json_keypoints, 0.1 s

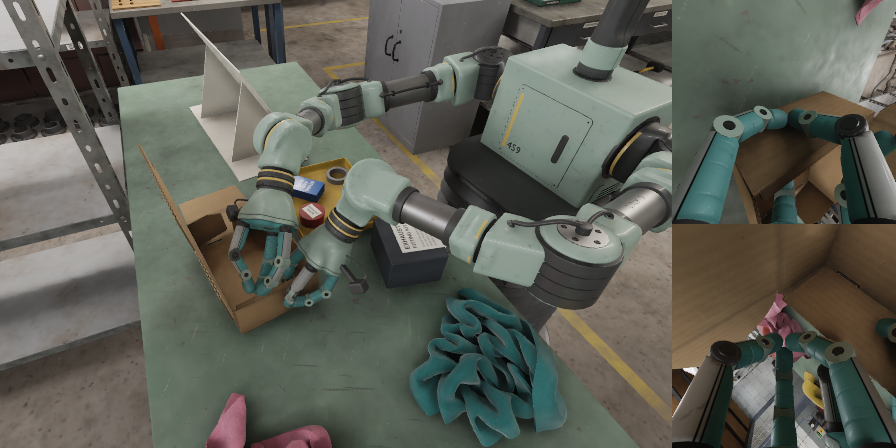R 731 28 972, 50 65 -57, -86 31 -41, 4, tips 0 -10 146, 8 5 146, -9 5 147. L 674 24 894, 60 2 -80, 66 55 51, 7, tips 0 13 144, 7 -1 142, -13 -6 143. Base. Camera 809 388 1460, -36 -61 -71, -87 49 3
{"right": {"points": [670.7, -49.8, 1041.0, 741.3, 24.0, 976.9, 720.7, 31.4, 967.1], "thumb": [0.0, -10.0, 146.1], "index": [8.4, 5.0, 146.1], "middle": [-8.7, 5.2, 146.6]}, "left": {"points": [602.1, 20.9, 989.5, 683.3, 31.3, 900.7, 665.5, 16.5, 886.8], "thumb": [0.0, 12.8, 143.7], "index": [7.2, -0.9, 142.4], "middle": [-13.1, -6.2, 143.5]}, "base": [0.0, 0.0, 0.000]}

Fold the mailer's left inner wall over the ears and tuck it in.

{"right": {"points": [671.2, -47.3, 1033.9, 742.2, 26.6, 970.2, 721.6, 34.0, 960.4], "thumb": [0.0, -9.5, 146.1], "index": [8.6, 5.2, 146.2], "middle": [-8.4, 5.2, 146.6]}, "left": {"points": [602.8, 21.1, 987.3, 681.5, 29.9, 896.6, 668.3, 19.0, 886.3], "thumb": [-1.0, 11.7, 142.7], "index": [3.5, -8.5, 143.3], "middle": [-4.0, -0.2, 138.5]}}
